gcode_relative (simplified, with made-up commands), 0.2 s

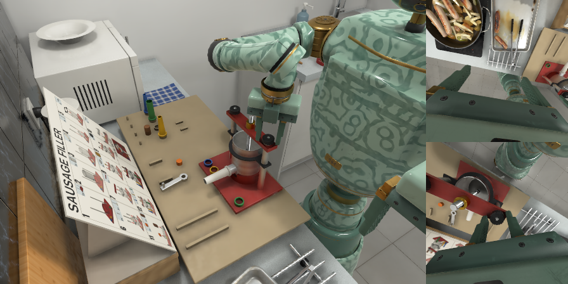R 371 -54 276, 0 0 -100, -67 75 0, 39. L 477 324 412, 0 0 -100, 0 -100 0, 110. Base. Camera 741 336 730, -35 -65 -67, -88 48 -1

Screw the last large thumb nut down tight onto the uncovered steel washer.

T1 G91 G1 X0.6 Y0.1 Z-0.3 A0.0 B0.0 C12.5 S38.6
